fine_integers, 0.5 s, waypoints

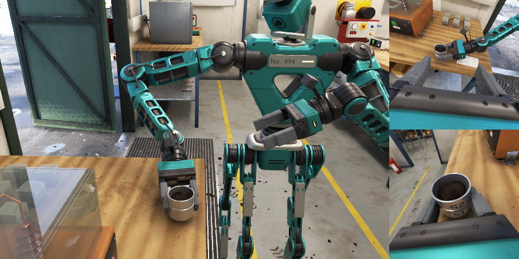R 506 -341 35, 91 18 -36, 19 -98 0, 61. L 442 -145 201, 3 -91 -41, -100 -3 0, 94. Camera 1135 -299 509, -92 -1 -40, -2 100 1
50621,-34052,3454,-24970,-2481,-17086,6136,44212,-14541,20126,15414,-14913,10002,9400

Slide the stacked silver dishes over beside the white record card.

45951,-32585,2907,-24493,-3403,-16738,5357,44234,-24649,14197,18736,-14664,9593,9400
